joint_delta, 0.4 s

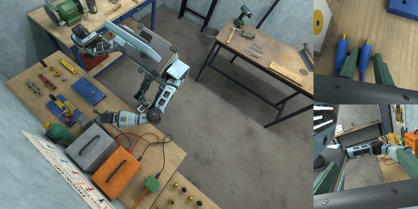R joints 86 43 0 124 -54 71 -1, 343 -169 442, 1 100 -7, 100 -1 -7, 110. L joints 109 18 -91 72 -74 54 -41, 596 -33 19, 4 -60 -80, -100 -5 -1, 30. Torso joints 393. Base. Camera 728 520 1174, -39 -23 -89, -64 76 9

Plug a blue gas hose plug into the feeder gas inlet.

L500500500500500500500473 B500500500
